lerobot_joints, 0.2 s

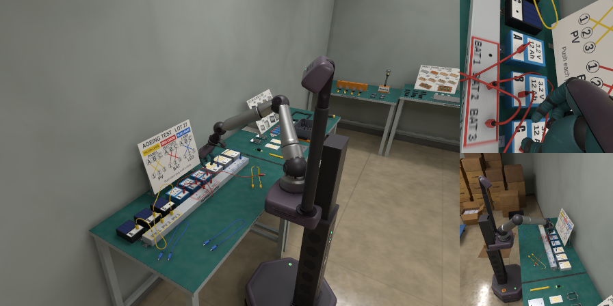R joints 46 49 59 94 -36 38 -38, 585 2 156, 1 -23 -97, 57 80 -18, 12, tips 15 28 124, 15 66 125, 7 43 74, -10 41 65, -21 39 59. Torso joints 687. Base. Camera -325 1212 1040, 47 -75 -47, -85 -53 0
{"j1.pos": 45.6, "j2.pos": 49.0, "j3.pos": 59.2, "j4.pos": 94.0, "j5.pos": -35.6, "j6.pos": 38.2, "j7.pos": -38.5, "grip.pos": 12, "thumb_x.pos": 15.2, "thumb_y.pos": 27.6, "thumb_z.pos": 123.9, "index_x.pos": 15.1, "index_y.pos": 65.8, "index_z.pos": 125.2, "middle_x.pos": 6.6, "middle_y.pos": 43.2, "middle_z.pos": 73.9, "ring_x.pos": -9.6, "ring_y.pos": 40.7, "ring_z.pos": 65.5, "little_x.pos": -21.3, "little_y.pos": 38.9, "little_z.pos": 59.1, "t1.pos": 687.1, "forward.pos": 0.0, "left.pos": 0.0, "turn_left.pos": 0.0}

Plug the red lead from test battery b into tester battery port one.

{"j1.pos": 53.3, "j2.pos": 58.9, "j3.pos": 68.2, "j4.pos": 86.5, "j5.pos": -32.9, "j6.pos": 58.2, "j7.pos": -66.0, "grip.pos": 13, "thumb_x.pos": 15.3, "thumb_y.pos": 27.4, "thumb_z.pos": 123.9, "index_x.pos": 14.5, "index_y.pos": 65.7, "index_z.pos": 125.6, "middle_x.pos": 5.7, "middle_y.pos": 43.3, "middle_z.pos": 73.3, "ring_x.pos": -9.6, "ring_y.pos": 40.6, "ring_z.pos": 65.3, "little_x.pos": -21.2, "little_y.pos": 38.9, "little_z.pos": 59.0, "t1.pos": 687.1, "forward.pos": 0.0, "left.pos": 0.0, "turn_left.pos": 0.0}
